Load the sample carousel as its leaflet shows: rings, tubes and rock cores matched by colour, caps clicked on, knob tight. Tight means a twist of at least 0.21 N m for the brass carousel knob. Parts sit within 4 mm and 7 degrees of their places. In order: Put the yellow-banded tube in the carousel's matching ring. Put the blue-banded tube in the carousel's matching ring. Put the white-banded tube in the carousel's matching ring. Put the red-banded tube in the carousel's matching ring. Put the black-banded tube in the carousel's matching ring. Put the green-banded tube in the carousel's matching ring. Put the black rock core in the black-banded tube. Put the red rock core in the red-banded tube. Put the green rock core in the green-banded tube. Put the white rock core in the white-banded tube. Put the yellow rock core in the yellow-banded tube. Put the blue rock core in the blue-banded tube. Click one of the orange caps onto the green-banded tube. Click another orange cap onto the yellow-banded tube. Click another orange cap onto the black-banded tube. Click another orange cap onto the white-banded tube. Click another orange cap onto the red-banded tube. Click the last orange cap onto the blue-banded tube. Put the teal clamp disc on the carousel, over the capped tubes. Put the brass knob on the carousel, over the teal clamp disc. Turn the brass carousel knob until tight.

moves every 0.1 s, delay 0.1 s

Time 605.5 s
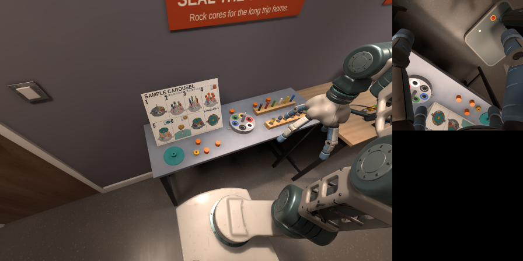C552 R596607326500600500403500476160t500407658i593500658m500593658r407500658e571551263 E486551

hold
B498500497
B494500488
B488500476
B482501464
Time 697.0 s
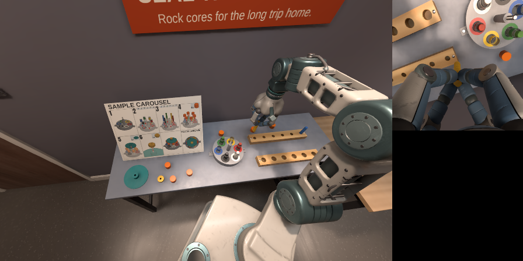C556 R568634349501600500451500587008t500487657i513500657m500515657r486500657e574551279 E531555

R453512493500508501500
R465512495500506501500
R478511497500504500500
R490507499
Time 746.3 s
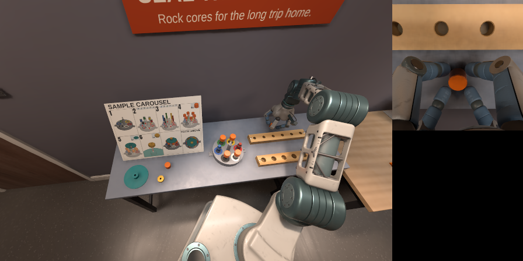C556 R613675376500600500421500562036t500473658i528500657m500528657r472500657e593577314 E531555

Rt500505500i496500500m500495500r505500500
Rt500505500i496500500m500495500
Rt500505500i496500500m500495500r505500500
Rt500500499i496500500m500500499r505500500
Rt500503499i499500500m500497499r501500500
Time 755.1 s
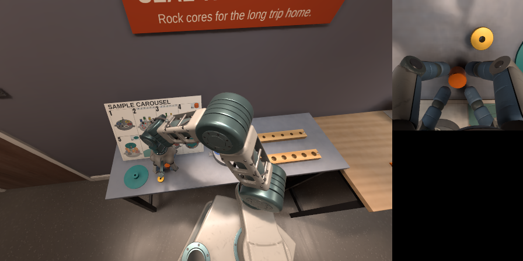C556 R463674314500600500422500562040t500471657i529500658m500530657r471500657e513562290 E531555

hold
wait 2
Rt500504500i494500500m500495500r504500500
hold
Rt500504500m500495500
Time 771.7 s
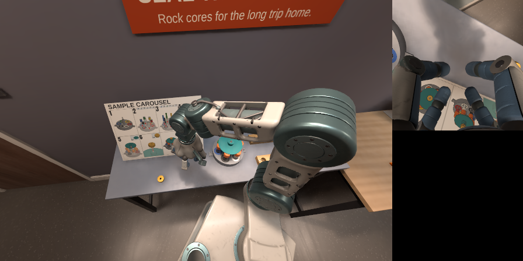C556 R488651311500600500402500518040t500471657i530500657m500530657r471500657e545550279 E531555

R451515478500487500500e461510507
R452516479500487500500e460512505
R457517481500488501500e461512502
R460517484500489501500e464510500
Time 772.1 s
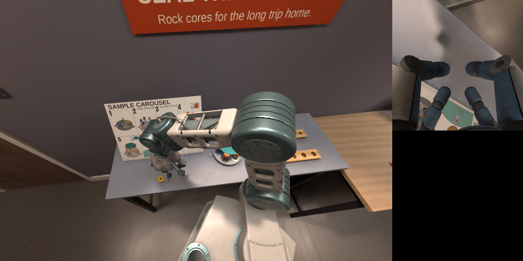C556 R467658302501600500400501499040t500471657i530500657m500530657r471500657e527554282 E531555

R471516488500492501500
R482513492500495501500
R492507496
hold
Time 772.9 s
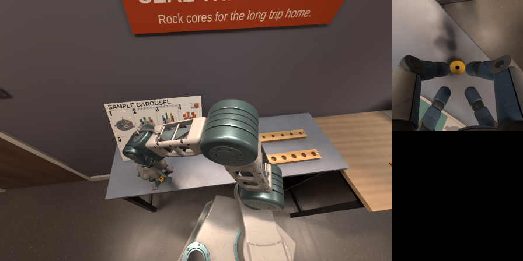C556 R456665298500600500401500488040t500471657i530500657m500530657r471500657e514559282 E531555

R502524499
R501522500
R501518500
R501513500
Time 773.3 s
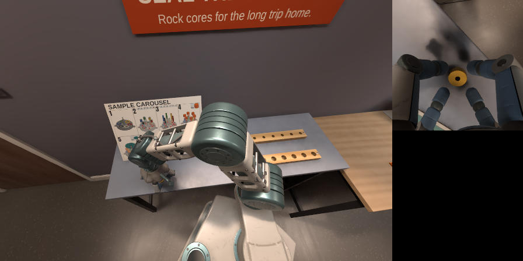C556 R457674297500600500401500488046t500468657i533500657m500533657r468500657e510561283 E531555

hold
hold
R500500500
hold
Rt500504500i496500500m500496500r504500500
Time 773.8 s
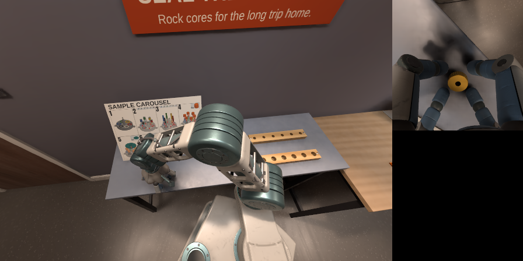C556 R457677297500600500401500488046t500468657i533500657m500533657r468500657e508563284 E531555

hold
Ri496500500r504500500
Rt500504500i496500500m500496500r504500500
Ri496500500r504500500
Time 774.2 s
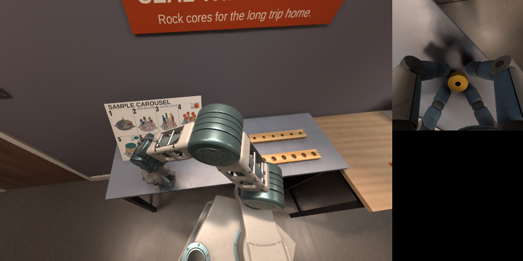C556 R457677297500600500401500488039t500471657i529500657m500530657r471500657e508563284 E531555

Rt500503500i496500500m500496500r504500500
Rt500504500i496500500m500496500r504500500
Ri496500500r504500500
Rt500504500i496500500m500496500r504500500
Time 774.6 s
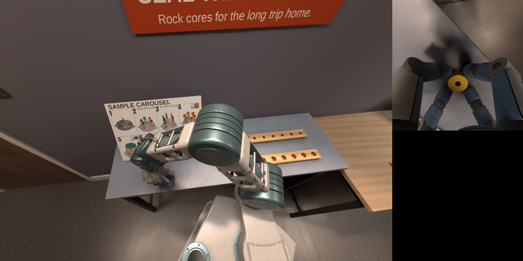C556 R457677297500600500401500488031t500475657i525500657m500526657r475500657e508563284 E531555

Rt500499500i499500500m500499500r501500500
Rt500504498i491500496m500491496r509500496
Rt500510495i483500491m500484492r517500491
R501499500t500513494i479500489m500479490r521500489
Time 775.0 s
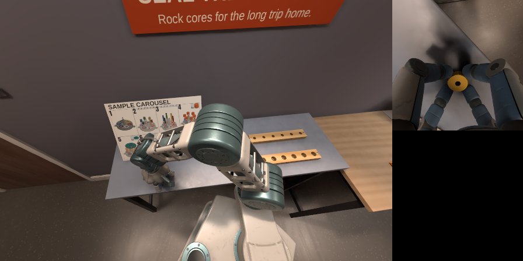C556 R457677297500600500401500488028t500477657i523500657m500524657r477500657e509563284 E531555

R504492502500499500500m500481490
R510485504500497500500
R523479510500494500500
R535476515500490500500
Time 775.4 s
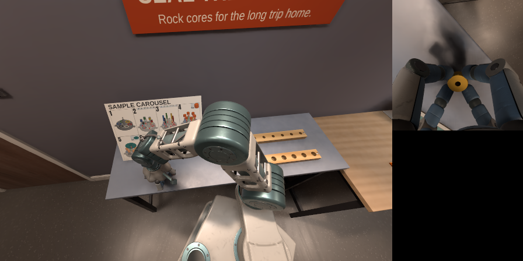C556 R460673299500600500401500485026t500478656i522500657m500523656r478500657e512561284 E531555

R543476519500488500500
R546477519500488500500
R546478520500488499500
R547479520500488499500
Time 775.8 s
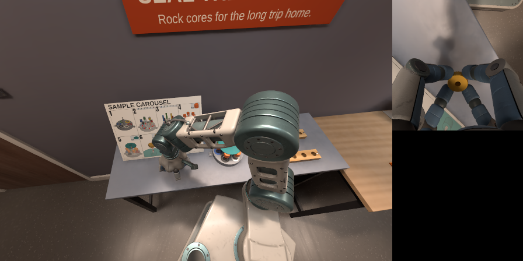C556 R478663306499600500405499469026t500478656i522500657m500523656r478500657e529555283 E531555

R547480521500487499500
R547481521500487499500
R547481521500487499500
R548482521500488499500
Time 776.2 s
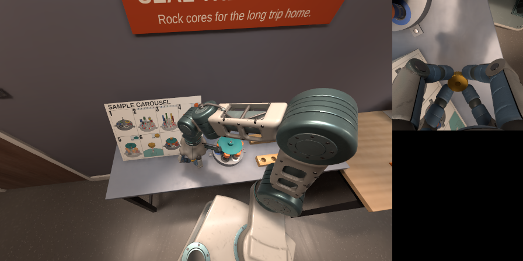C556 R498654315500600500413500451026t500478656i522500657m500523656r478500657e547551281 E531555

R548483521500488500500
R548484521500487500500
R548485521500487499500
R548487521500487499500
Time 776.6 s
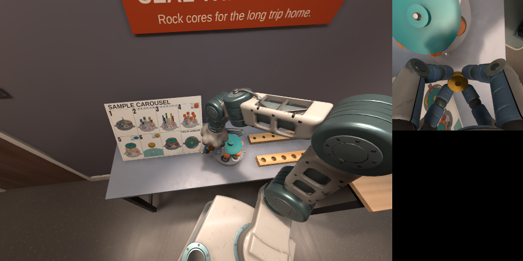C556 R519647324499600500423499436026t500478656i522500657m500523656r478500657e561550276 E531555

R545491520500487499500
R541495518500489499500
R530501513500492499500
R519506508500495500500
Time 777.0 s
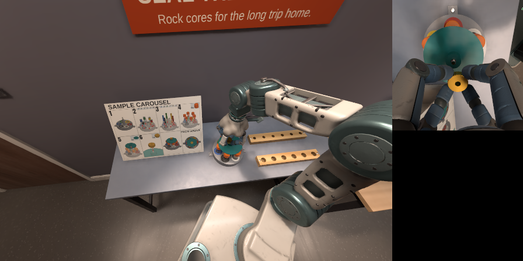C556 R537644332500600500436500423026t500478656i522500657m500523656r478500657e568550274 E531555

R508505504
hold
R500500500
hold
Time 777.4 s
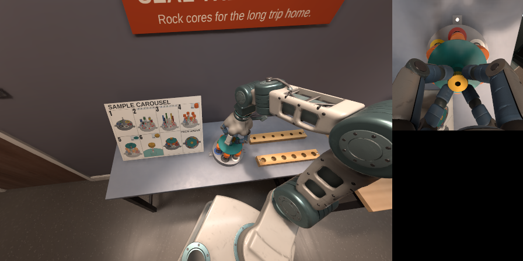C556 R540646334500600500438499421026t500478656i522500657m500523656r478500657e570550275 E531555

hold
R500501500
R500502500
R500504500
R500506500
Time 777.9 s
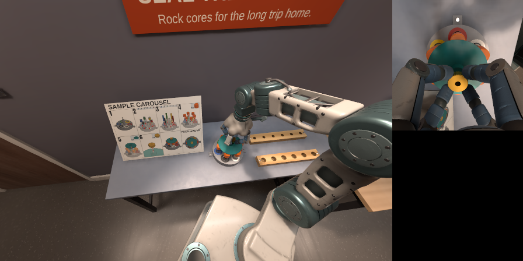C556 R540646334500600500438500422026t500478656i522500657m500523656r478500657e569550275 E531555

R500505500
hold
hold
R500500500500511500500
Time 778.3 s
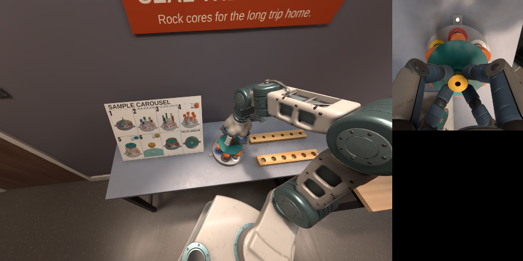C556 R540648334500600500438500422026t500478656i522500657m500523656r478500657e569550276 E531555

R500500500500523500500
R500501500500537500500
R500500500500548500500
R500500500500553500500
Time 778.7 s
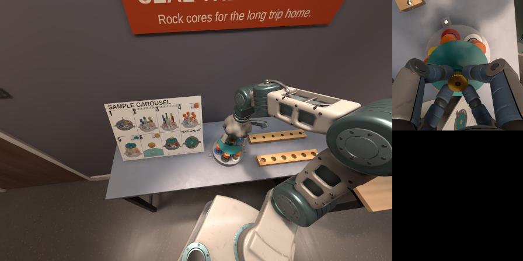C556 R540648334500600500412500452026t500478656i522500657m500523656r478500657e569550276 E531555

R500501500500554500500
R500501500500554500500
R500500500500554500500
R500500501500554500500
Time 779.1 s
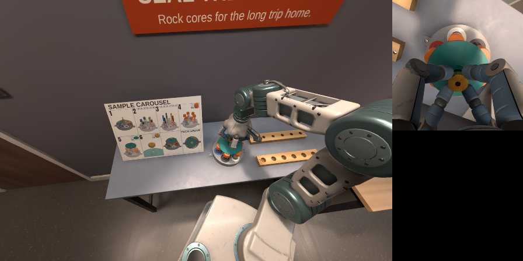C556 R540648334500600500404500529026t500478656i522500657m500523656r478500657e568550275 E531555

R500501501500554500500
R500501501500553500500
R500500501500553501500
R500500501500554501500
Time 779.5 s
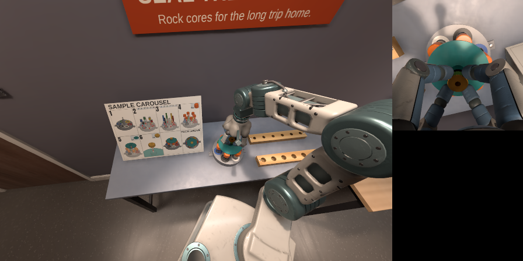C556 R540648334500600500453500588025t500478656i522500657m500523656r478500657e566549275 E531555

R500501501500554500500
R500501501500554500500
R501500501500554500500
R501500501500554500500e498501499
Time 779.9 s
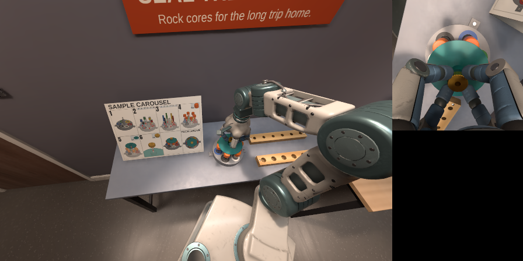C556 R540648334500600500530500595025t500478656i522500657m500523656r478500657e564549274 E531555

R501501501500554500500t500511495i480499490m500482492r520499490
R501500501501554500500
R501500500500554500500
R501501500500554500500
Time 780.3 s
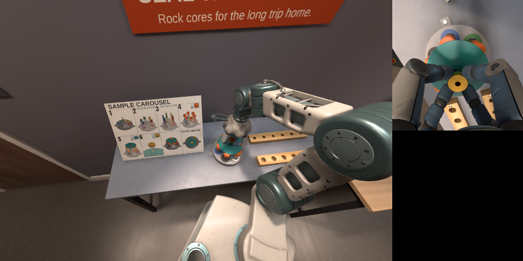C556 R540648334500600500589500546026t500478656i522500657m500523657r478500657e562549273 E531555

R501501500500554500500
R501501500500554500500
R501501500500553500500
R501501500500553500500i481499490r520499490
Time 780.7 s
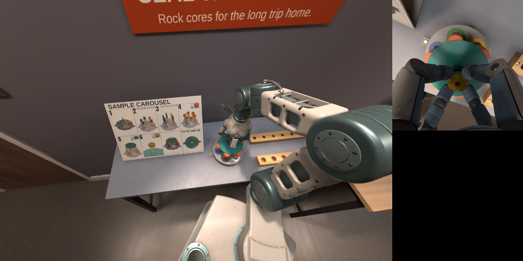C556 R540648334500600500595500469026t500478656i522500657m500523657r478500657e558549272 E531555

R501501500500550500500i481499490r520499490
R501500500500532499500i481499490r520499489
R501500500500512499500i481499490r520499489
R501501500500502500500i481499490r520499489
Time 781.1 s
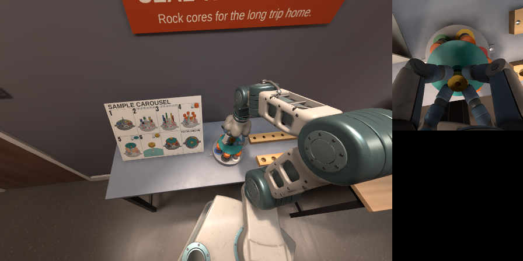C556 R540648334500600500563500422026t500478656i522500657m500523657r478500657e554549271 E531555

Ri481499490r520499490
Ri481499490r520499490
Rt500508496i485499493m500486493r515499492
Rt500503499i495500498m500495498r505500498
Rt500499500i501500500m500501500r499500500
Rt500497500i503500500m500503500r497500500
Rt500495500i505500500m500505500r495500500
hold
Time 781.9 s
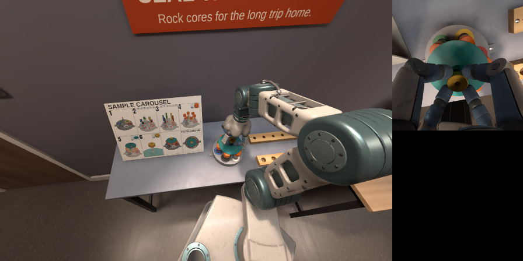C556 R540648334500600500562500422029t500476656i524500657m500525657r475500657e554549271 E531555

hold
Rt500498500i503500500m500502500r498500500
R500500500500496500500t500498500r498500500
R500500500500478500500t500498501m500502501
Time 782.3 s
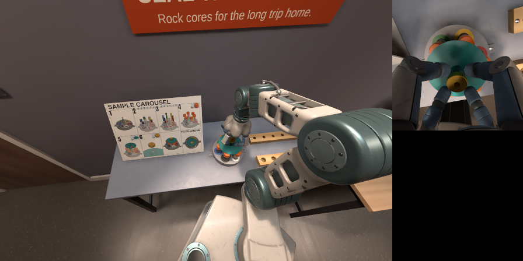C556 R541648334500600500562500422037t500472656i528500657m500529657r472500657e554549271 E531555

R500499500500458500500t500498501i501500501
R500499500500447500500i501500501
R500500500500446500500
R500500500500446500500
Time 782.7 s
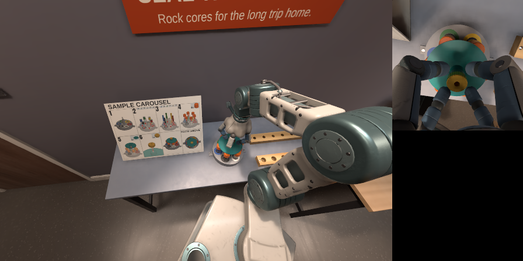C556 R540648334500600500593500463042t500470657i530500657m500530658r470500657e557549272 E531555

R500500500500445500500
R500500500500445500500
R500500500500446500500
R500499500500446500500
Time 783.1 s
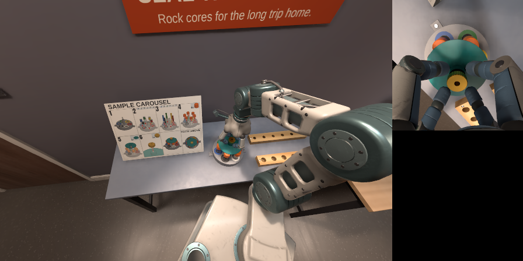C556 R540648334500600500591500541042t500470657i530500658m500531658r470500657e560549273 E531555

R500500500500446500500
R500500500499446500500
R500500500499445500500
R500500499500445500500
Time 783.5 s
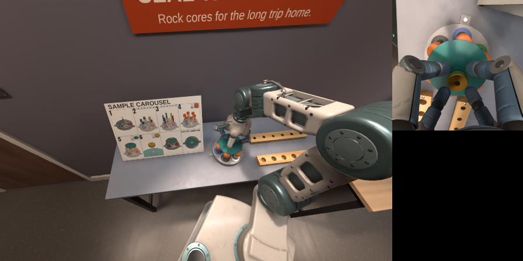C556 R540648334500600500534500594042t500470657i530500658m500531658r470500657e563549274 E531555

R500500500500446500500
R500499500500446500500
R500500500500446500500
R501500500500446500500
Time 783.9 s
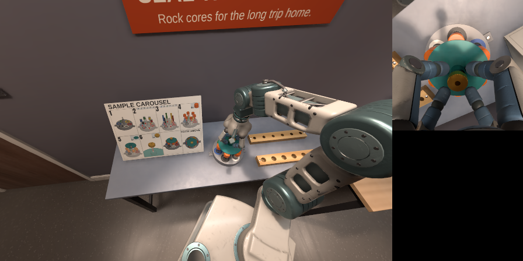C556 R540648334500600500456500590042t500470657i530500658m500531658r470500657e565549274 E531555

R500500500500446500500
R500499500500446500500
R500499500500445500500
R500500500500445500500
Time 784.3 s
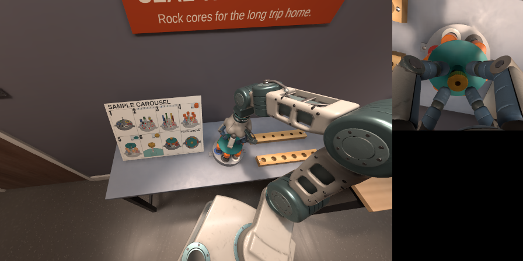C556 R540648334500600500405500531042t500470657i530500658m500531658r470500657e567550275 E531555

R500500500500446500500
R500500500500446500500
R500500499500446500500
R500500500501446500500
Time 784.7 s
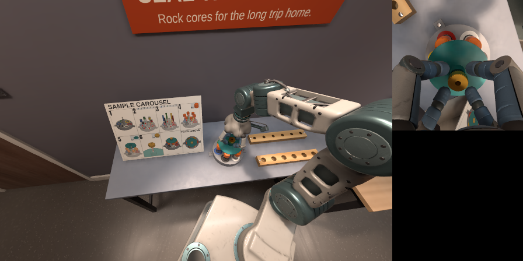C556 R540648334500600500412500453042t500470657i530500658m500531658r470500657e568550276 E531555

R500499500501445500500
R500499500500445500500
R500500500500450500500
R500500500500468500500
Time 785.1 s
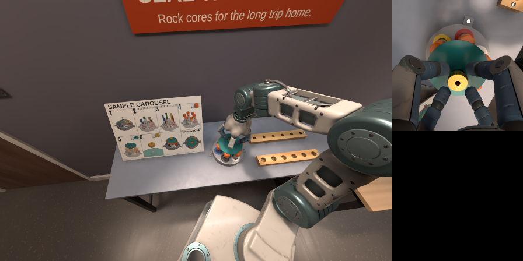C556 R540647334500600500473500404042t500470657i530500658m500531658r470500657e569550276 E531555

hold
R500500500
hold
R500500500500500500500t500505500i494500500m500494500r504500501
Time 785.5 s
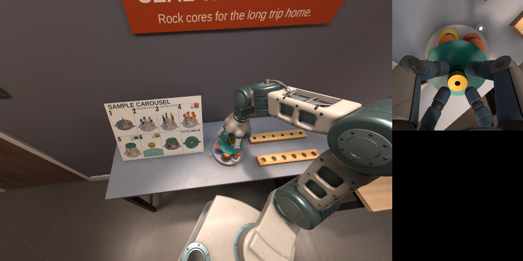C556 R540648334500600500501500400042t500470657i530500658m500531658r470500657e570550276 E531555

hold
Rt500505500i494500500m500494500r504500500
Rt500505500i494500500m500494500r506500500
Rt500505500i494500500m500494500r506500500
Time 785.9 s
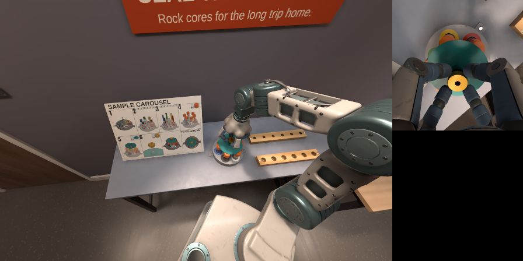C556 R540647334500600500501500400031t500475657i525500658m500525658r474500658e569550276 E531555

Rt500505500i499500500m500499500
Rt500503499i495500498m500495498r504500498
Rt500507496i486500493m500486493r512500494
Rt500512493i479500489m500479489r519500490
Rt500510495i483500492m500483492r515500493
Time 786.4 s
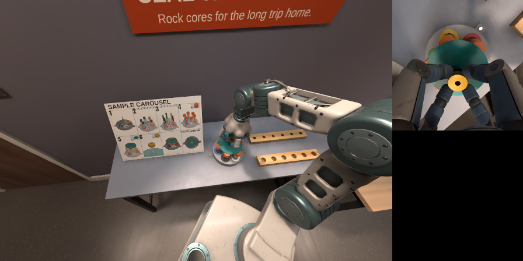C556 R540647334500600500501500400027t500477658i523500658m500523658r477500658e569550276 E531555

R500500500500502500500t500509496
R500499500500512500500
R500500500500524500500
R500500500501538500500
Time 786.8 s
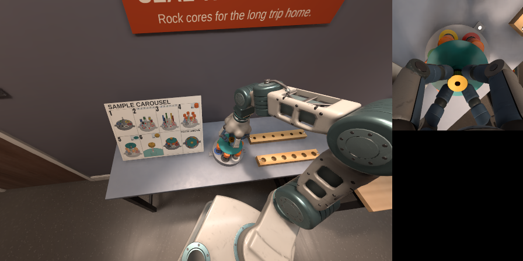C556 R540648334500600500494500400026t500478657i522500658m500522658r477500657e569550276 E531555

R500500500501550500500t500510495i482500491m500482491r516500491
R500500500500556500500t500512495i480500490m500480490r519500491
R500500500499557500500t500513494i478500489m500478489r520500489
R500500500500556500500
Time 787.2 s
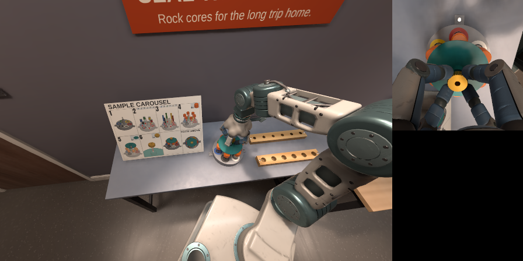C556 R540648334500600500433500426025t500478657i522500658m500522658r478500657e569550275 E531555

R500500500500556500500
R500500500500557500500
R500500500500557500500e500500501
R500500500500557500500
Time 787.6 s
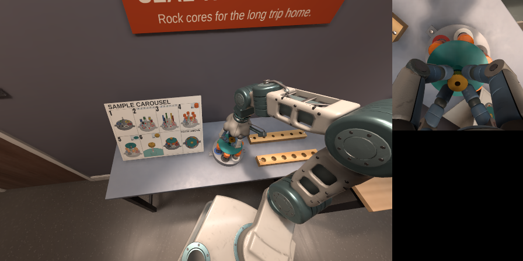C556 R540648334500600500400500499025t500478657i522500658m500522657r478500657e567550275 E531555

R500500500500556500500
R500500500500556500500
R500500500500557500500
R500500500500557500500
